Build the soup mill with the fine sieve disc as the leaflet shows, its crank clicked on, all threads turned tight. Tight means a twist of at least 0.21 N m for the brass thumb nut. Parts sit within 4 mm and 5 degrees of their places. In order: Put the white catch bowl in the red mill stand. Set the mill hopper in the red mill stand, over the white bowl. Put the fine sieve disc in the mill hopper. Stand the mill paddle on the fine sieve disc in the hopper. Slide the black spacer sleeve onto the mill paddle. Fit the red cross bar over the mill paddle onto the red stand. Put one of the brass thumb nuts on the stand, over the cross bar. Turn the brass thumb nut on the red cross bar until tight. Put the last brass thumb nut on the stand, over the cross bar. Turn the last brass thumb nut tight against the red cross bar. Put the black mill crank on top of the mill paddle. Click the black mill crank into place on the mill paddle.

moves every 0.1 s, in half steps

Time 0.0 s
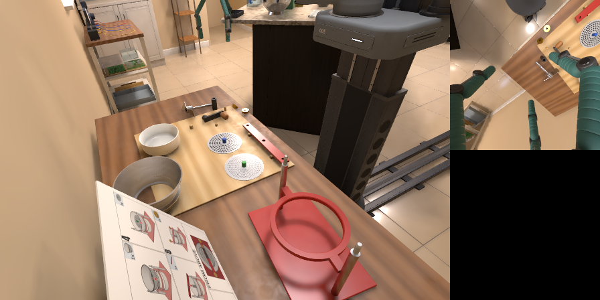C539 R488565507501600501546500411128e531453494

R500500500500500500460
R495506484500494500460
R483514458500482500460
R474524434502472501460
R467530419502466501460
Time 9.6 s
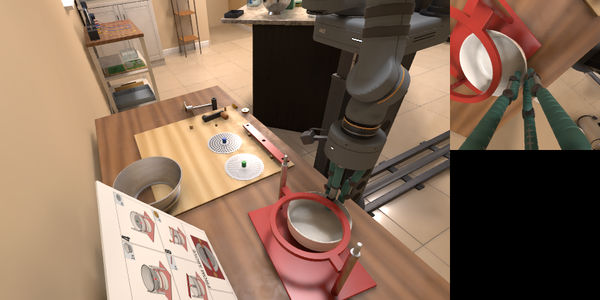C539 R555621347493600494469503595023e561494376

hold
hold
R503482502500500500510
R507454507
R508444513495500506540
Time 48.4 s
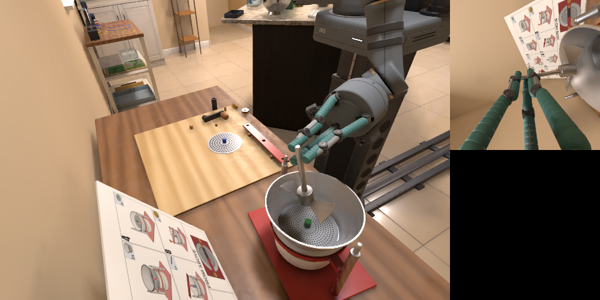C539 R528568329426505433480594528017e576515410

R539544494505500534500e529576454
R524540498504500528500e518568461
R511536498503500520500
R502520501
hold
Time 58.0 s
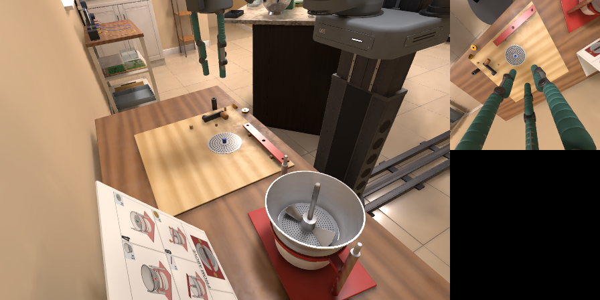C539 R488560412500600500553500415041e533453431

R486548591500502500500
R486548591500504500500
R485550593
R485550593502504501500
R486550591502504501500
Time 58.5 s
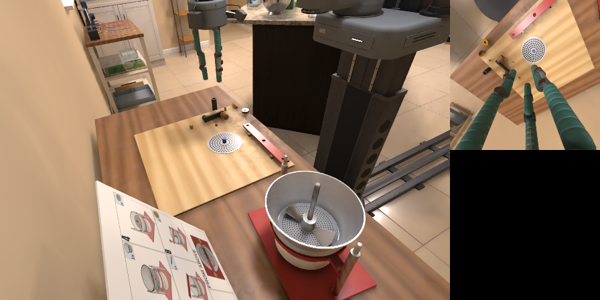C539 R485574437500600500551500414041e523456444

R486550591
R485548593500504500500
R483548591
R483550591502502501500
R486550591502502501500
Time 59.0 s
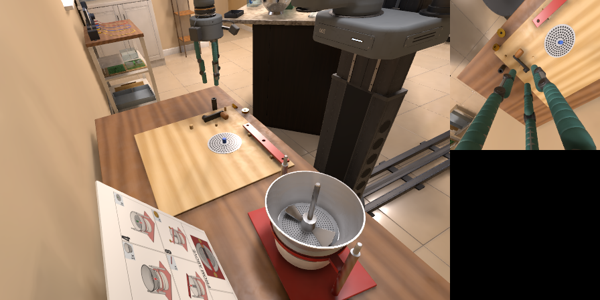C539 R481589462501600499549499413041e510463460

R487550589502504501500
R485554588502504501500
R487558579
R491558553502502501500
R496554526
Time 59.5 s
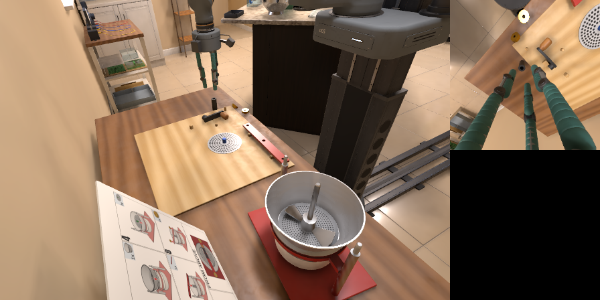C539 R477604484501600499547499412041e500476478

R499532509502502501500
R500510500
hold
hold
hold
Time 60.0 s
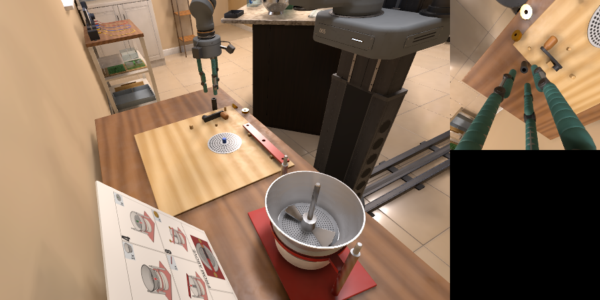C539 R477608485500600500546500411041e497479479

R500500500
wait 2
R500524503
R502546504
R500554503
R500552503499500502460
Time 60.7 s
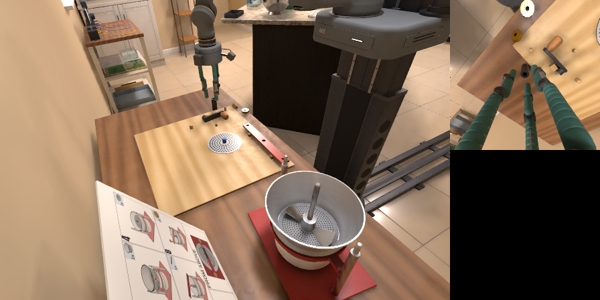C539 R477617485501600500546500411041e494486480

R502540501
R502528501
R498514499
hold
hold
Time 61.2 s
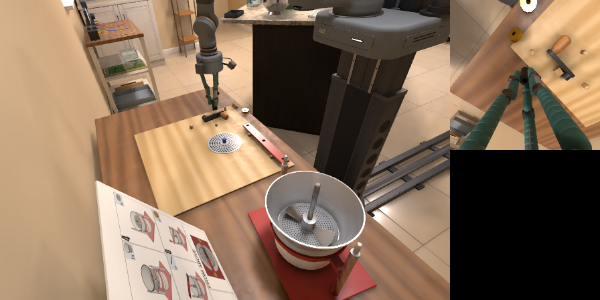C539 R477623485500600499546499411020e492492482

hold
R500470500
R501440498
R506424485501498498500
R514424468501496498500
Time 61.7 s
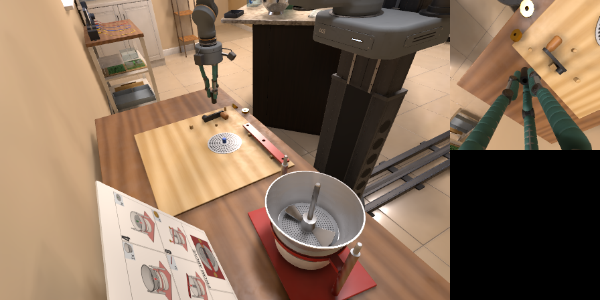C539 R478612484499600500546500411019e496482479

R522440442500494500500
R530458418498492499500
R534466406500492497500
R537470405500494497500
R537472405500494500500
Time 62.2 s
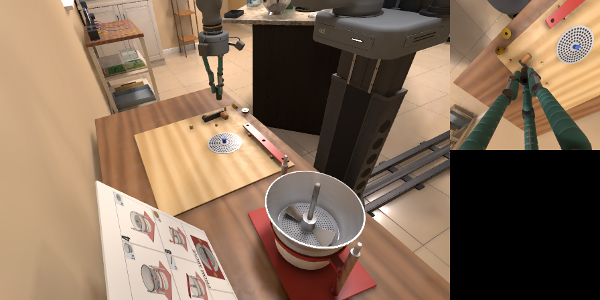C539 R486600463500600500552500415019e504469461

R535472407500494500500
R535472407498494499500
R537472405498494499500
R535472404498494499500
R534472406498494499500
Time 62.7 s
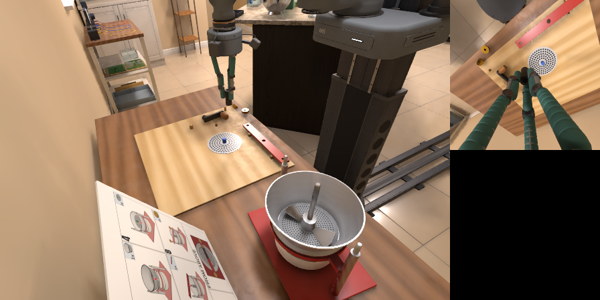C539 R495592437499600500557500418019e515462440

R535472407498494499500
R535472407498494499500
R535470407498494499500
R534470406500494500500
R535472407500494500500
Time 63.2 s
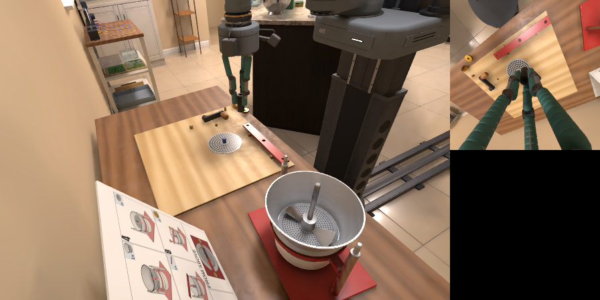C539 R505584411499600500561500421019e530457423

R537472405498494499500
R535472404498494499500
R534472406498492499500
R535472407498494499500
R535470407498494499500
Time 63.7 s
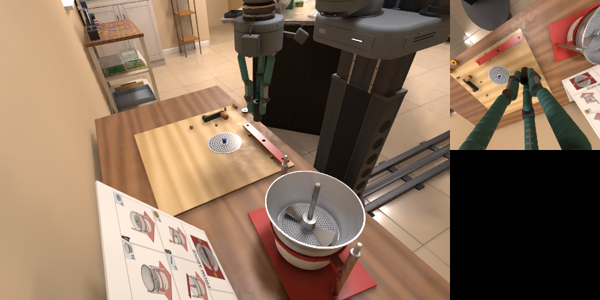C539 R514576385500600500566500425019e542456410

R535472407498494499500
R535472407498494499500
R534472406500494500500
R535472404499494502500
R535472407497494500500
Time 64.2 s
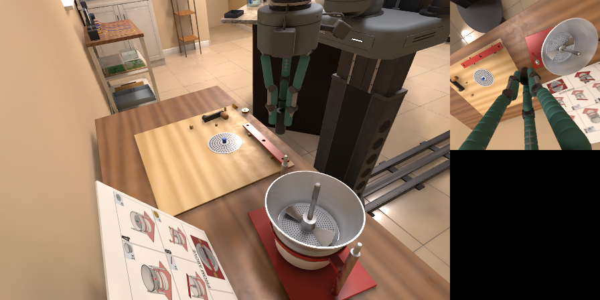C539 R524568359500600500570500428019e551458398

R535470407498494499500
R534470406498492499500
R534474406499492502500
R534482409499492502500
R533492417497492500500
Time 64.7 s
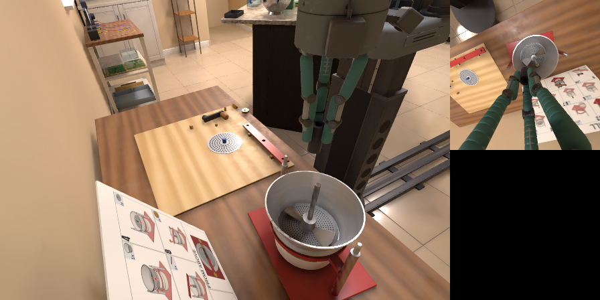C539 R534560333499600501574501433019e557466384

R520514445
R506532475497496500500
R499524492
hold
hold
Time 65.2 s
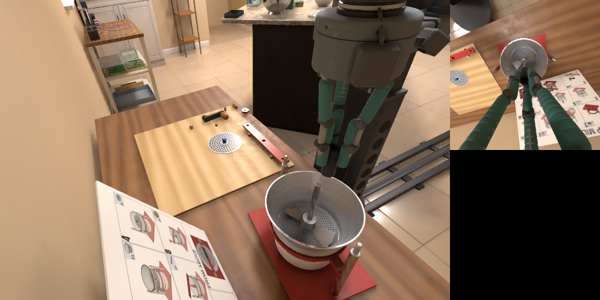C539 R536565326499600499576500436019e558472378

R500500500
hold
hold
hold
hold
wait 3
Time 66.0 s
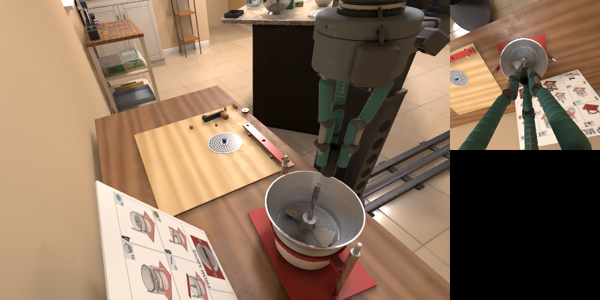C539 R536565326499600499576500435019e558472378

R492516501
R483532503
R483534503
R490524500
R497520500
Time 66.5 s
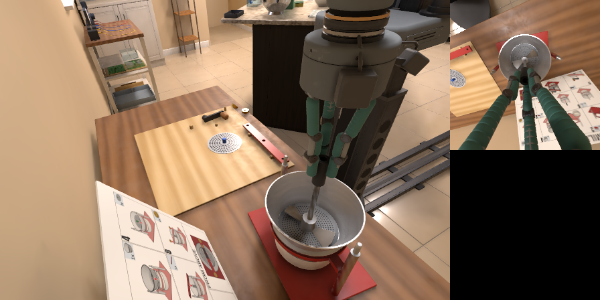C539 R533571326500600499576500435019e555474377

R500520500
hold
R500504500
hold
hold
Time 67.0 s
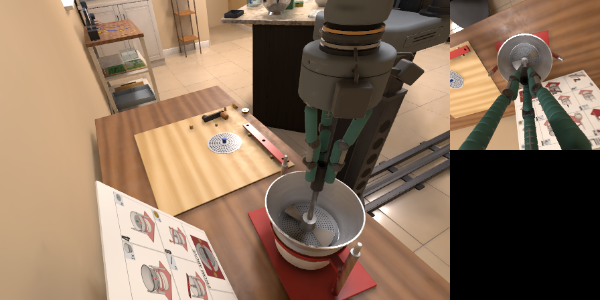C539 R533574326499600499576500436019e555475376

R500526500
R500556500
R498578499
R498584499
R500574500
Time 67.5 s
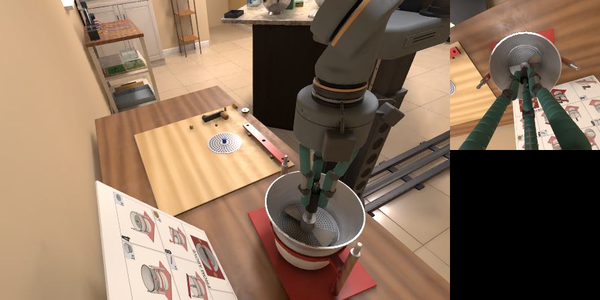C539 R533592326500600500577500436019e553483372

R500552500
R500526500
R500508500500502500500
hold
hold
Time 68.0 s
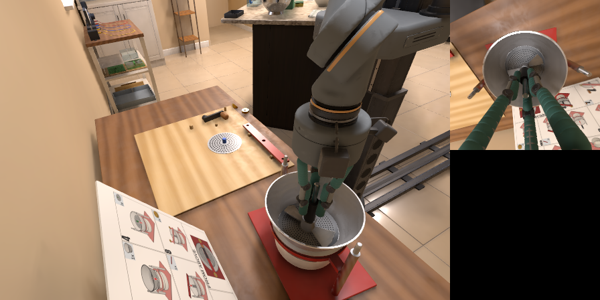C539 R533597326500600499576500435019e552487370

R500500500500500500514
hold
hold
hold
hold
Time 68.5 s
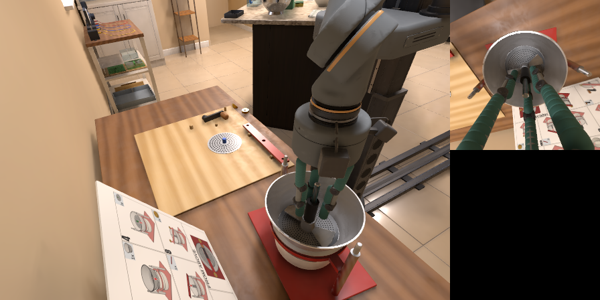C539 R533597326500600499576500435034e552487370

hold
R500484500
R500454500
R502430501
R500418503
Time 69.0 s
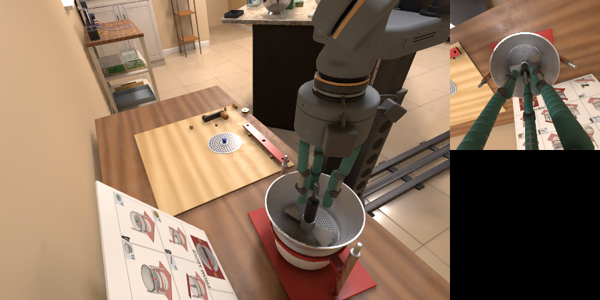C539 R534585326499600499576500435033e553482372

R499420512501498498528
R496432532501496498500
R494454562e509444546
R491478587502498501500e504442555
R492496600502496501500e496448559
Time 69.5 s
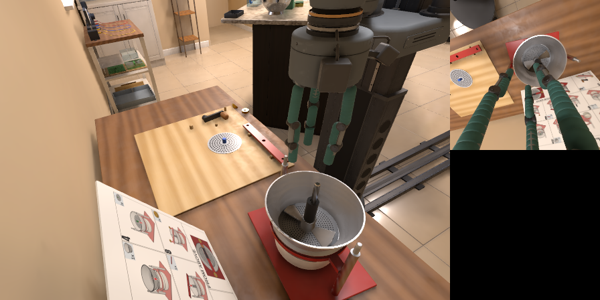C539 R532572341499600499578500437059e555467384

R488506605e492456559
R487514607503498500500
R491520605503496500500
R492526603
R490530602503496500500
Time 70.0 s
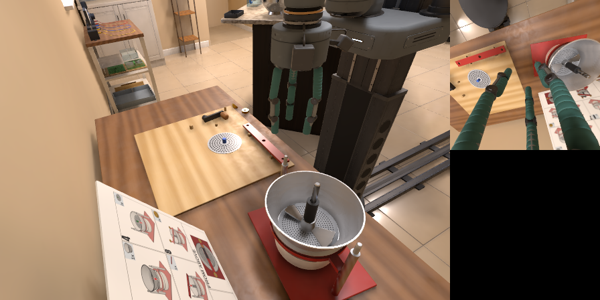C539 R529577370499600499580500440061e552457399

R489534601
R488540598503498500500
R489544596503496500500
R491546595
R494540577
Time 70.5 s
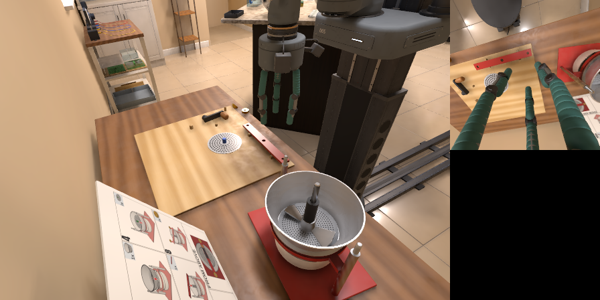C539 R527589396500600500582500442062e541458407

R495528551501498498500
R495520531e483514500
R497518525502498501500e494516498
R500518527e493516503
R499518529e487516508
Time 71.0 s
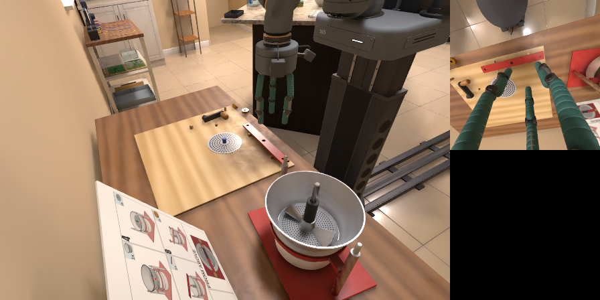C539 R526595405500600500583500444061e534462409

R494522535
R492540551500498500500e463538527
R494558560502496501500
R496562546
R496556526
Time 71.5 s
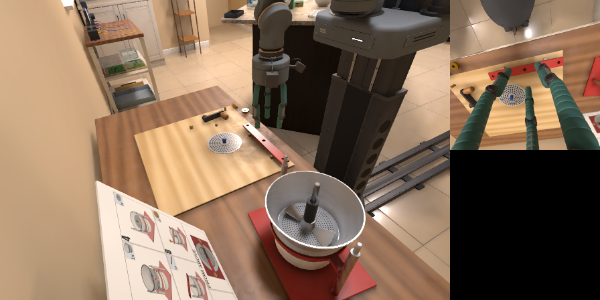C539 R525608417500600499584499445061e521474416

R499532509
R502508501
hold
hold
hold
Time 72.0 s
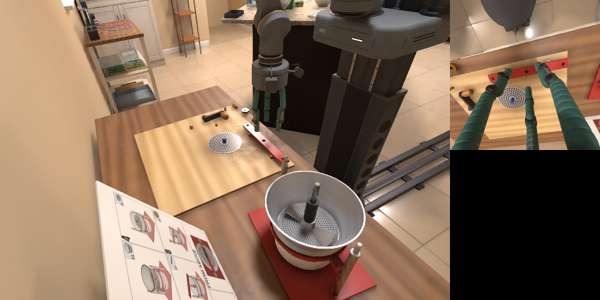C539 R525611418500600500583500445061e518478416

hold
hold
hold
R500504500
R498524496501498498500
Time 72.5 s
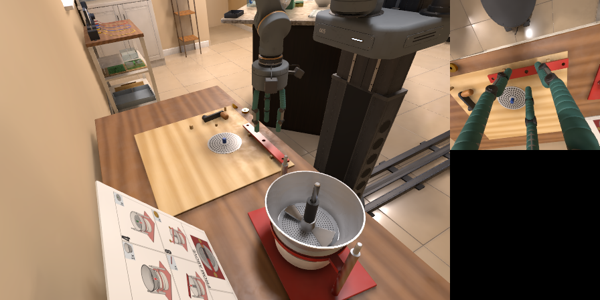C539 R525612418500600500583500445061e518479416

R496544492e488546489
R497554493e490554493
R500552497499500502460e482554497
R498540499499500502460
R497528500500500500460
